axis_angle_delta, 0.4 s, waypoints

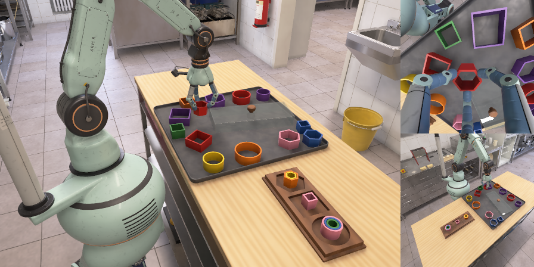R -95 -410 121, 1 0 -100, 6 -100 0, 45, tips 0 -30 146, 26 15 146, -27 15 146. Base. Camera -838 340 705, 58 -59 -56, -72 -70 -1

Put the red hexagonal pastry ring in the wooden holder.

position: -15.2 1.2 -0.1; rotation: 0.15 0.99 0.02 0.7; gripper: 3.0; thumb: 0.0 1.2 -0.4; index: -1.6 -0.9 -0.6; middle: 1.5 -0.9 -0.6
base: 0.0 0.0 0.0
